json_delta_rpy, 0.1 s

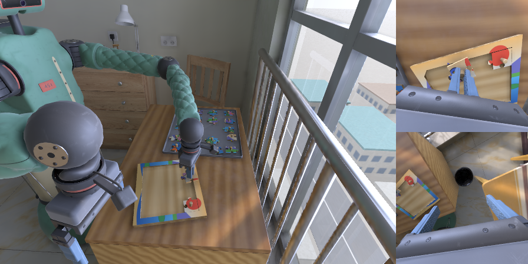R 828 -596 324, 0 0 -100, 0 -100 0, 110. L 870 -175 68, -1 0 -100, -8 -100 0, 10. Base. Camera 1053 -780 702, -21 80 -56, 96 26 2

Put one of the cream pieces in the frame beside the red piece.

{"left": {"position": {"x": 3.5, "y": -16.4, "z": -2.0}, "rotation": {"roll": 0.1, "pitch": 0.0, "yaw": -2.5}, "grip": 0.00}}
